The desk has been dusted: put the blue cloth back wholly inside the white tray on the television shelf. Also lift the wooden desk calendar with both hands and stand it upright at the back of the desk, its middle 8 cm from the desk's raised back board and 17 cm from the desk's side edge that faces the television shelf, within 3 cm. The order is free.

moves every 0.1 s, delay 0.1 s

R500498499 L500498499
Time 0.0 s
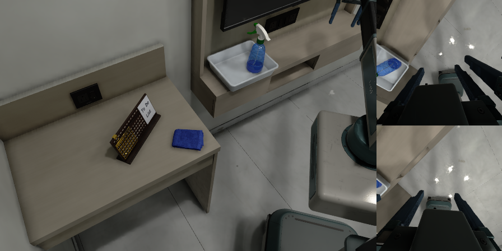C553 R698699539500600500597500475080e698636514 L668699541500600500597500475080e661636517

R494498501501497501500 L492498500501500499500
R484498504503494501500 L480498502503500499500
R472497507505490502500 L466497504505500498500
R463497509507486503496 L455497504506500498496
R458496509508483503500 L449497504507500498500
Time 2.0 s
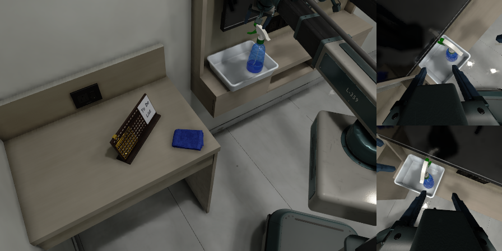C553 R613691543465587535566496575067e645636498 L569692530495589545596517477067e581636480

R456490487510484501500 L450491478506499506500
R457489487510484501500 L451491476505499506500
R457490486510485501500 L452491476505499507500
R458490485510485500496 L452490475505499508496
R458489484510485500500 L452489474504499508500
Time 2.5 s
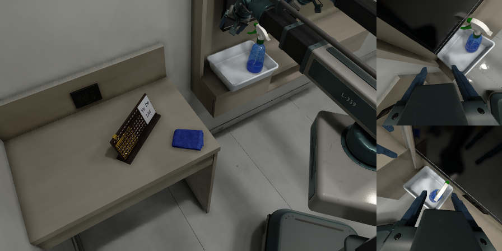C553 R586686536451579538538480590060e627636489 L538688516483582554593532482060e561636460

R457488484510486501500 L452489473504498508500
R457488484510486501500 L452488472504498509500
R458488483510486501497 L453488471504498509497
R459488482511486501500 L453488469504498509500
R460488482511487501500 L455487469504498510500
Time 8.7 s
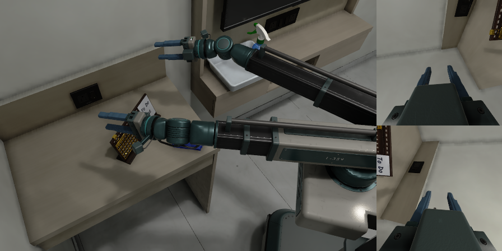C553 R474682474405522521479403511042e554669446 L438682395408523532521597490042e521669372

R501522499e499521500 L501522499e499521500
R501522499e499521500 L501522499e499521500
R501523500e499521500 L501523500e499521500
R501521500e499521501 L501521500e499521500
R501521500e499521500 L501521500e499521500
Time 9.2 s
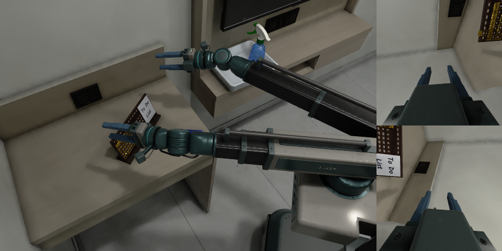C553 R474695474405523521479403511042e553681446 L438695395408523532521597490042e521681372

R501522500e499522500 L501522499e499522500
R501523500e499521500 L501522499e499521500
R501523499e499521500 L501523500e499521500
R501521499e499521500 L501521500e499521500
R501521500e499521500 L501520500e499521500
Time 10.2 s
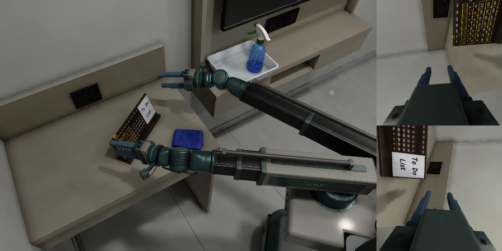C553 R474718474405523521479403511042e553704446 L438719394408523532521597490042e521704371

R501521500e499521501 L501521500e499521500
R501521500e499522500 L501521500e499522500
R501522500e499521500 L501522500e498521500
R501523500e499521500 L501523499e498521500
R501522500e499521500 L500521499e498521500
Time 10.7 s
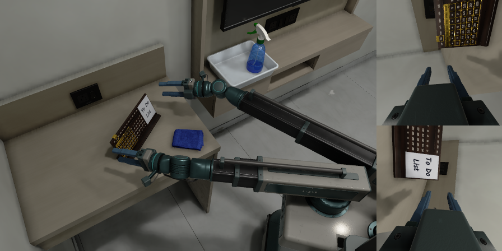C553 R474731474405522521480403511042e554716446 L438731395408523532521597490042e521716372

R501521500e499521500 L500521500e498521500
R501521500e499522500 L501521500e499522500
R501520499e499521500 L501520500e500521500
R501517499e499521500 L501517499e500521500
R500514500e499519500 L501513499e500519500
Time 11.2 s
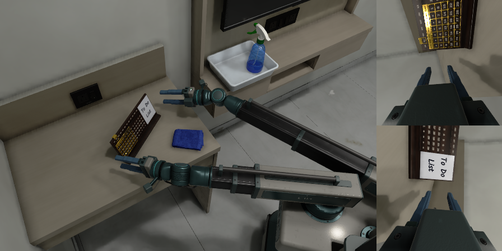C553 R474744474405522521480403511042e554731446 L438744395408522532520598491042e521731372

R501510500e499513501 L501510500e499513500
R501506500e499508500 L501506500e499508500
R501502500e499504500 L501502500e499504500
hold
hold
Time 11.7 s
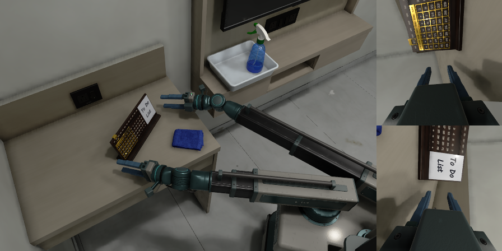C553 R474749474404521521481402510042e554736446 L438749395408521532519598491042e521736372

R493499501500501499500 L493499504499498500500
R484500503501502499500 L486500510499497499500
R478500503501503499500 L482501515498496499500
R477500500501504499500 L483500518498495500500
R480500497 L489499519499496500500
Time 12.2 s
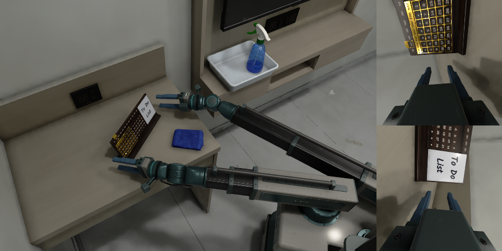C553 R468750475405522523480403510042e547736446 L433750398407523528520597490042e516736377

R486499495500502500500 L496498516499497500500
R493498495500501500500 L502498513
R497498496 L504498510
L505498508
R500498498 L505498508
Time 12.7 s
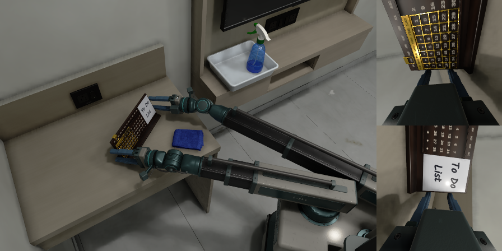C553 R460750473406523527479403510042e540736442 L430751407405523523521597489042e514736386

L505498508
R498498494 L504498508
R497498492 L504498507
hold
hold
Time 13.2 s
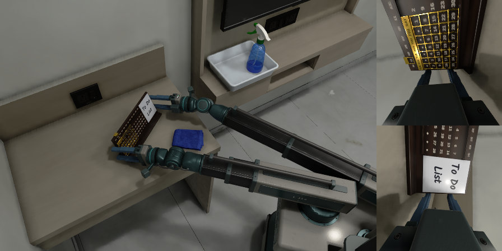C553 R461750475407523528479403510042e540736443 L431751409405523522521597489042e515736388

R497497490 L503497505
R497493490e497495496 L503493505e501495503
R496484490e496487496 L503484505e500487503
R497476490e496480496 L503476505e501480503
R497473490e497478496 L503473505e501478503
R497473490e497478496 L503473505e501478503
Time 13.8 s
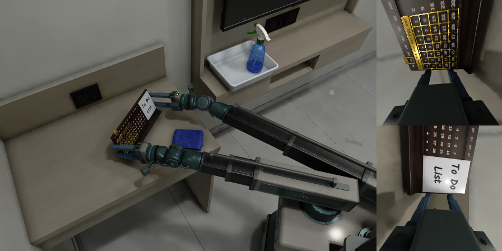C553 R461744475407522528480403510042e541728443 L431744409405523522521597489042e515728388

R496477490e496479496 L504477505e501479503
R496485490e496486496 L504485505e501486503
L503493505
hold
hold
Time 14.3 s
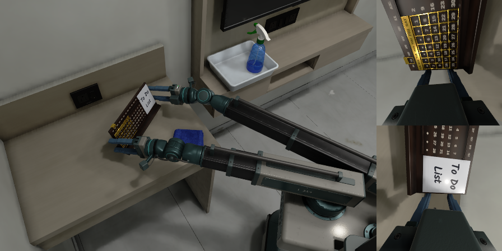C553 R461737475407523528479403510042e540722443 L431737409405523522521597489042e515722388

hold
R500497494500500500500 L501497512501504500500
R503497499500502500500 L499497520501507500500
R506497503499504500500 L496497528501509500500
R508498507499506500500 L494498534501511499500
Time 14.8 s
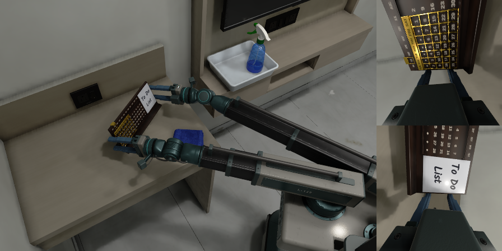C553 R463737477408522532480403511042e541722443 L430737412406523526520597488042e513722389

R510498509499508500500 L493498540501514499500
R510498510499509500500 L494498543501515500500
R509497509499508500500 L495497541501514500500
R508497508499508501500 L497497539501513500500
R506497506499507501500 L499497536501512499500
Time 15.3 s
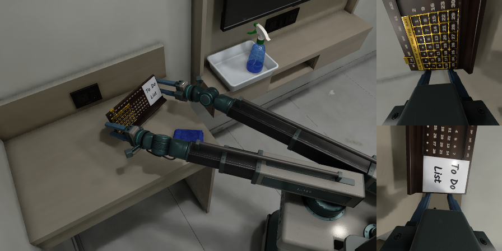C553 R470737487415522547483403515042e544722443 L424737430415523547518597484042e502722394

R505497505500507500500 L499497535501512499500
R504497505500506500500 L500497535501512499500
R504497505499507501500 L500497536501512499500
R505497506499507501500 L501497539501513499500
R505496506500508501500 L501497541501514499500
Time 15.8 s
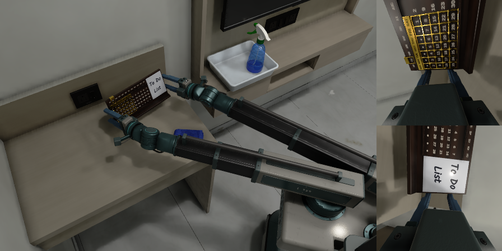C553 R475737495423523560486403519042e544722442 L420737447425523562515597482042e491722400

R505496508500509501500 L501496546501515500500
R505496509500510501500 L501496548501516500500
R504496508500509501500 L503497546501516499500
R502496505500507501500 L504496540501514499500
R500495503500505501500 L505496531501511500500
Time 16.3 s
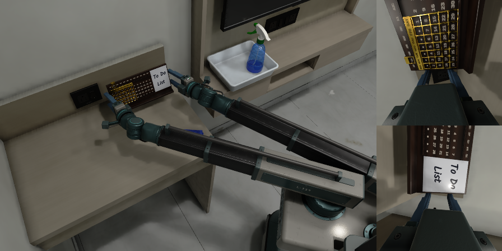C553 R482737503438523575491403522042e541722442 L417738471446524580510597478042e474722413

R498495501500503501500 L506496523500508500500
R496496498500501501500 L507496513
hold
hold
L507496503
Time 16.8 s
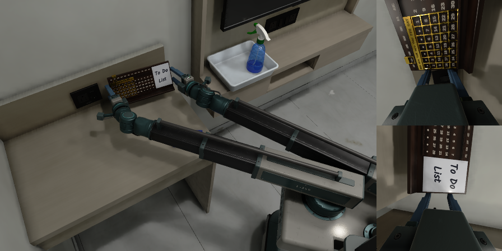C553 R483737505443522579493403522042e540722441 L416738478452524584509597478042e470722416

R493501495e495505499 L507501503e501505502
R493509495e495513499 L507509503e501513502
R493517495e495519499 L507517503e501519502
R493521495e495522499 L507520503e501522502
R493521495e495522499 L508521503e501522502
R494516495e496521498 L508516503e502521502
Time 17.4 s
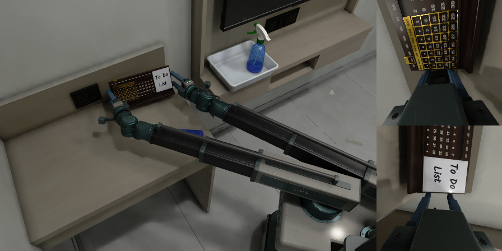C553 R483746505443523579492403523042e540732442 L416747478452524584509597477042e470732416

R494509494e496515498 L507509503e502515502
R493501494 L507501503
hold
hold
hold
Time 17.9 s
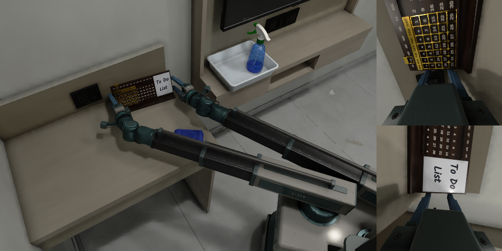C553 R483750505443522579493403522042e540736442 L416751478452524584508597478041e470736416

R499497497 L501497501
R505497498 L495497498
R513498497 L493497490
R518498495 L493496483
R512497494 L496496487
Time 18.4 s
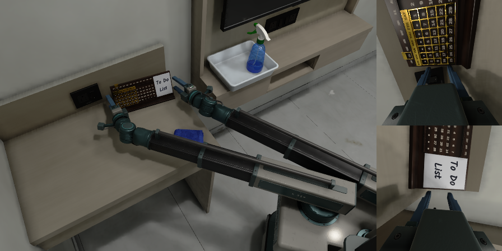C553 R487750504442522578493403522042e543736441 L414751475453524585508597477042e468736414

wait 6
L501496500501500500500
hold
hold
L500497499
hold
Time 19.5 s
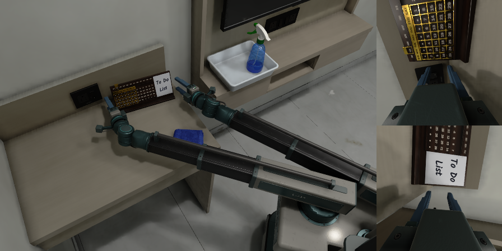C553 R489750503441522578493403522042e546736440 L413751473453523585508597478042e467736411

R501496500 L501495499
R501490500e499493501 L501490500e499493500
R501482500e499484501 L501482500e498484501
R501474499e499479500 L501474500e498479500
R501470499e500478500 L501469499e499478499
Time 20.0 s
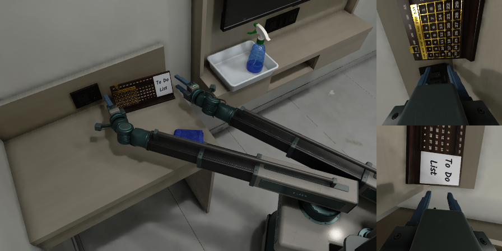C553 R489745503441522578493403522042e546733440 L413746473453523585508597479042e467733411

R501470499e499478500 L500469499e499478499
R501473500e499478500 L500472500e498478500
R501473500e499479500 L501473500e498479500
R501473500e499479500 L501473500e499479500
R501477499e498479501 L501476499e498479500
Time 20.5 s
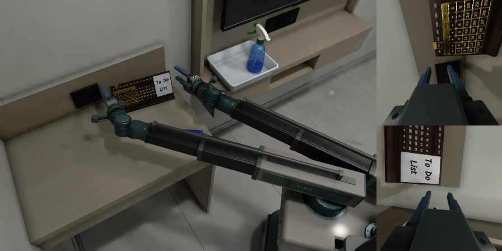C553 R489731503441520578494402521042e547717440 L413732473453521586508598480042e467717411

R500483500e498481501 L501482500e498481501
R500490500 L501490500
hold
hold
hold
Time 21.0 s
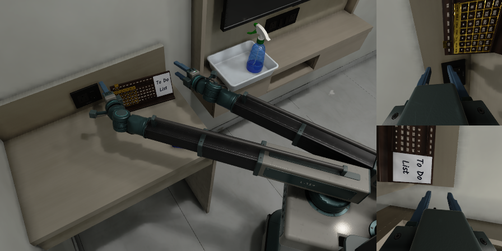C553 R489727503441522578493403522042e546713440 L413728473453523585508597478042e467713411

hold
R514499504499500500503 L506499497500500497503
R528500509499501499504 L512501494501499494504
R540501513499502498500 L518501492502499491500
R547502514498502498506 L521503491502499489506
R550502514498502499500 L523504490501498489500
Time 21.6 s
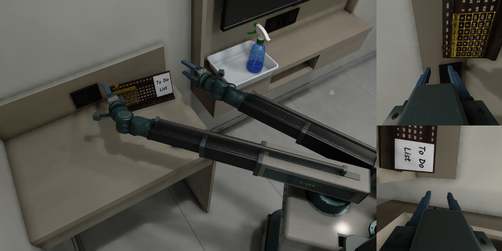C553 R499728507443523579492403523042e555713443 L418729471454525585517597481046e471713410

R551502513498502498500 L523504490501498489500
R551503511498502498500 L523505490502498488500
R551503510498503498505 L523505490502498488505
R552503509498503498500 L523505489501497488500
R552503507498502498500 L523505489501497488500
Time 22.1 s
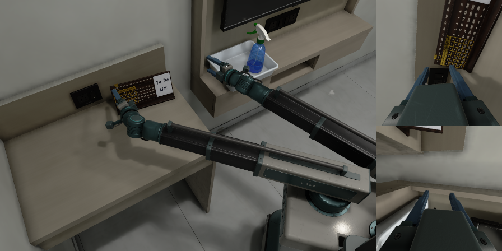C553 R527731515447528580490404527053e579713447 L430733466457532585539591485053e481713405

R552503506498502498500 L524505489501497488500
R552503505498503498504 L524505489501497488504
R553504503498503498500 L525505489501497487500
R553504501497502499500 L525505489501497487500
R553504500498502499500 L525505488501497488500
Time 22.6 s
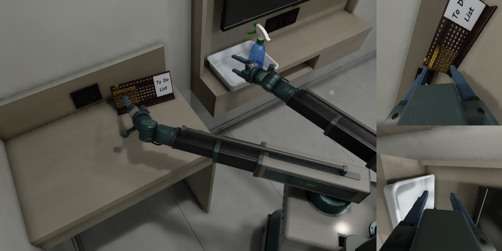C553 R556733518452533581488406531057e603713448 L444737461460539583560580491057e492713400

R552504498498503498505 L525506488501496488505
R552504497498503498500 L525506488501496488500
R552504496498503498500 L526506489501496488500
R553504495498503499500 L526506488501495487500
R553504493498503499505 L526506488501495487505
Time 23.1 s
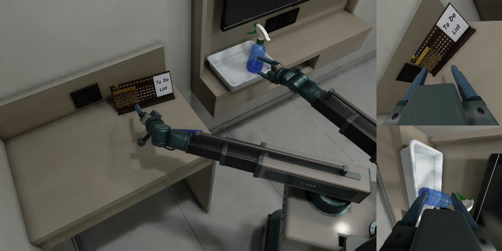C553 R585736518457538582487407536062e627713446 L458741455464545581577564499062e504713396

R552504491498503498500 L527506487501495488500
R551504490498503498500 L527506487500495488500
R551504489498504499500 L527507488500495487500
R552505487497504499505 L528507487500495487505
R551505485497503499500 L528506487500494488500
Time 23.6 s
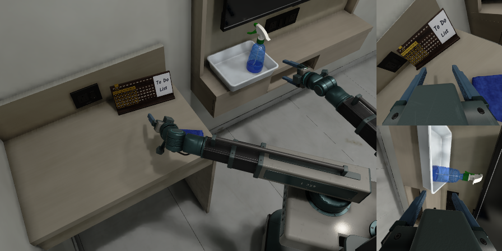C553 R617739513463543583487410541072e653713438 L474746447468553578591541509072e519713390

R551504483498503498503 L529506487500494488503
R550504482498504498500 L529506486500494487500
R548504480498504499500 L529507485500493487500
R548505478497504499500 L529507486500493487500
R547505476497504499504 L529507486499493487504
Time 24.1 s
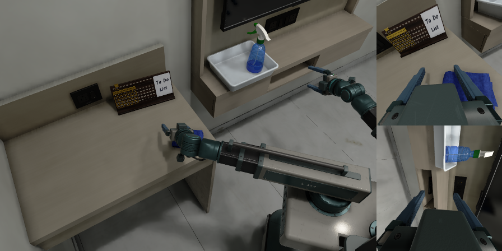C553 R641742504469547583487412545075e670713429 L488750441472559575596520520075e530713386

R539504479498503499500 L525506488499493489500
R530503483499502499500 L520504490500495492500
R522502487499502499500 L515502492500497494500
R515501490499502499500 L510501494499497496500
R508500495 L506500497
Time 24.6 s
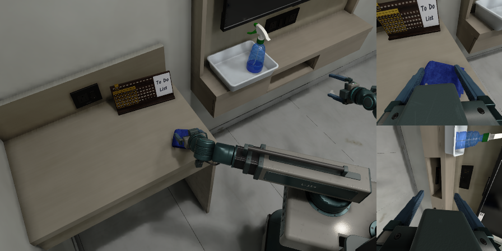C553 R661744494473550582488414549079e683713418 L500753435475564573595502531079e540713383

hold
hold
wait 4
R500500499
hold
hold
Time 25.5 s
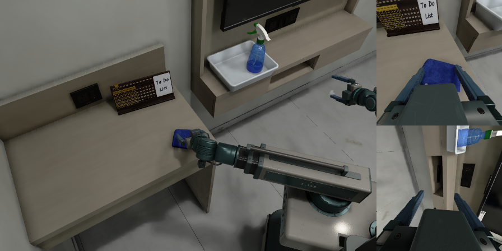C553 R662745493475551582488414550079e684712417 L502754434475565571595501532079e541712383

hold
L500503500498500499500
L500508499495500498500
L500511499493500497500
L500511499492500497500
L500508500493500498500
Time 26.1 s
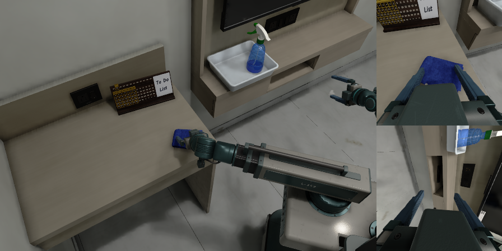C553 R662745493475551582488414550079e684713417 L501758434478572566595500532079e539713386

L501505500495500499500
L501502499
hold
hold
L501499499499500500490
L501499499499500500490
L501499499499500500490
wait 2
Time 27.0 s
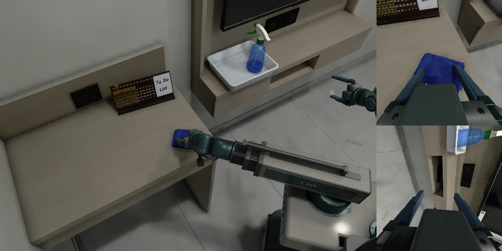C553 R663745493475551582488414550079e684713417 L501760434478575562595500532079e539713387

hold
hold
hold
L500500500499500500490
L500499500499500500490
L500499500499500500490
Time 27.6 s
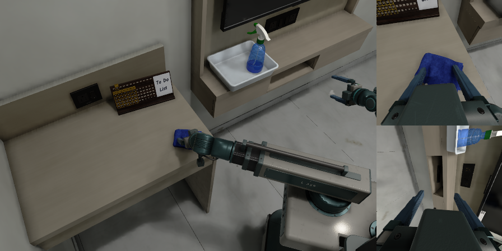C553 R663745493475551582488414550079e684713417 L501760434478575562595500532070e539713387

L500499500499500500490
L500499500499500500490
L500499500499500500490
L500499500499500500490
L500499500499500500490
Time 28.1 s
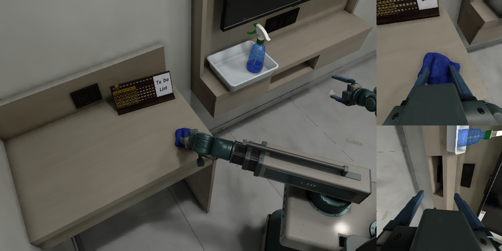C553 R663745493475551582488414550079e684713417 L501760434478575562595500533051e539713387

L500499500499500500490
L500499500499500500490
L500499500499500500490
L500499500499500500490
L500499500499500500490
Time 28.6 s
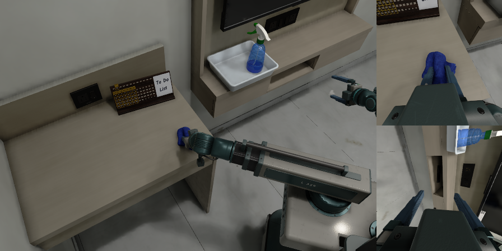C553 R663745493475551582488414550079e684713417 L501760434478575562595500533030e539713387

L500499500499500500490
L500499500499500500490
L500499500499500500491
L500499500499500500491
L500499500499500500491
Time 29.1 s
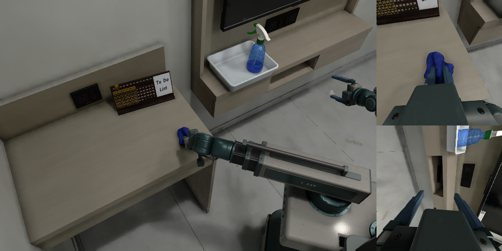C553 R663745493475551582488414550079e684713417 L501760434478575562595500532017e539713387

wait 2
R500497500 L500497500
R500491500e500491501 L500491500e499491501
R500483500e500484500 L500483500e500484500
R501476499e501480499 L501475500e500480499
R501471499e501478498 L501470500e501478497
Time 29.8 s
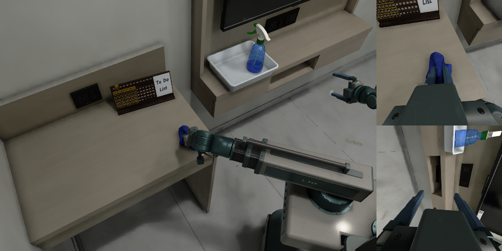C553 R662738493475551582488414549079e684707417 L501754434478576562595500532017e539707387

R501472500e501478499 L501471499e501478497
R501474500e501478500 L501472499e500478498
R501476499498500500500e500479500 L501474500e500479500
R501481499e500479502 L500479500e498479502
R501489500e499487502 L500488500e498487502
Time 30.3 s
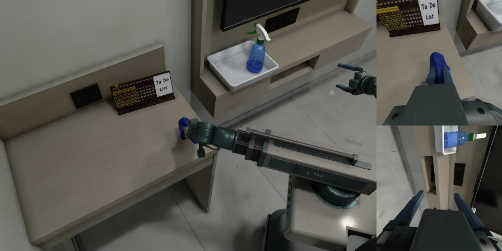C553 R662727493474550582488414549079e684696417 L501742434478575562595500532017e539696387

hold
hold
hold
L501498499
hold
L501498509
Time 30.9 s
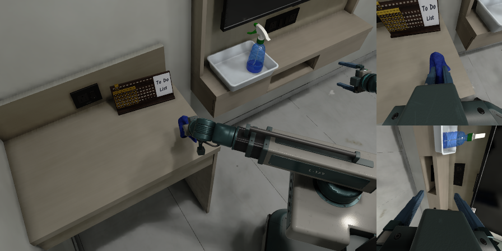C553 R662725493474551582488414550079e684693417 L501741434479576561595500532017e539693388

L500499522
L501500536
L503500547500499500500
L506499553500499500500
L508499554500499500500
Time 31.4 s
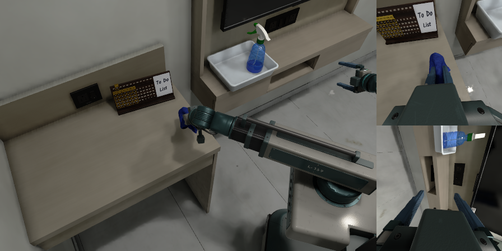C553 R662725493475551582488414550079e684693417 L501741449478577561594500533017e538693400

L511499552500499500500
L515499551500499500500
L518499550499499500500
L520500549
R500499499 L523499548500499500500
